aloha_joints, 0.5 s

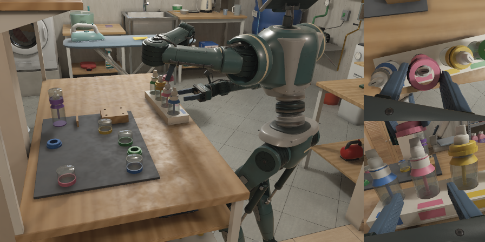R joints 39 19 -79 102 -18 -12 -119, 400 170 80, 39 92 -7, 92 -39 -1, 70. L joints 97 53 -89 122 -101 100 110, 427 239 182, 25 22 -94, 69 -73 1, 51. Torso joints 417. Base. Camera -602 1170 639, 64 -63 -44, -69 -72 3
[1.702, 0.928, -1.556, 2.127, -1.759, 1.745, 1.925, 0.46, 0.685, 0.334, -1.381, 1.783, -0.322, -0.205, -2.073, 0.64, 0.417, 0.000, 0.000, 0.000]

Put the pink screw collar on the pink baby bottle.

[1.620, 0.935, -1.600, 2.133, -1.857, 1.680, 1.939, 0.36, 0.684, 0.334, -1.381, 1.783, -0.322, -0.205, -2.073, 0.64, 0.417, 0.000, 0.000, 0.000]
